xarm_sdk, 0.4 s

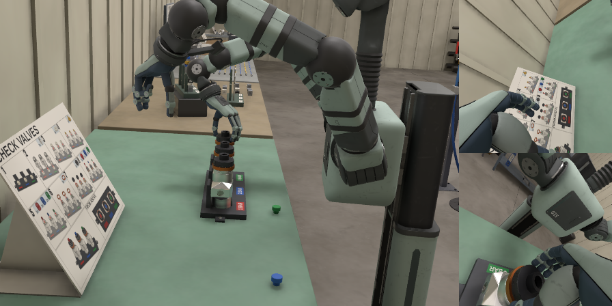R 411 -135 141, 1 0 -100, -91 42 0, 57, tips 13 5 104, 17 74 105, 3 74 105, -11 74 102. L 504 347 315, -1 0 -100, -82 57 1, 66, tips 13 0 105, 20 -79 106, 5 -78 106, -8 -34 55. Base. Camera 257 1372 547, 9 -95 -29, -99 -11 5
right.set_servo_cartesian([410.9, -135.4, 141.0, -179.7, 0.2, -114.9])
right.set_gripper_position(597)
right.move_thumb(12.9, 4.6, 104.4)
right.move_index(17.3, 73.7, 105.1)
right.move_middle(3.0, 73.8, 105.4)
right.move_ring(-10.8, 74.2, 102.0)
left.set_servo_cartesian([503.8, 347.0, 315.4, 179.4, -0.1, -124.5])
left.set_gripper_position(698)
left.move_thumb(12.7, 0.3, 104.7)
left.move_index(20.1, -78.7, 105.6)
left.move_middle(5.1, -78.2, 105.7)
left.move_ring(-8.2, -33.8, 55.3)
base.move(0.0, 0.0, 0.0)

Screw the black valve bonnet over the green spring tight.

right.set_servo_cartesian([410.3, -132.4, 140.6, -179.7, 0.1, -115.0])
right.set_gripper_position(586)
right.move_thumb(12.8, 4.9, 104.4)
right.move_index(17.3, 72.7, 105.1)
right.move_middle(3.0, 72.9, 105.4)
right.move_ring(-10.8, 73.2, 102.0)
left.set_servo_cartesian([503.8, 348.4, 314.8, 179.4, -0.2, -124.5])
left.set_gripper_position(695)
left.move_thumb(12.8, 0.1, 104.8)
left.move_index(20.1, -78.8, 105.6)
left.move_middle(5.1, -78.3, 105.7)
left.move_ring(-8.2, -33.6, 55.2)
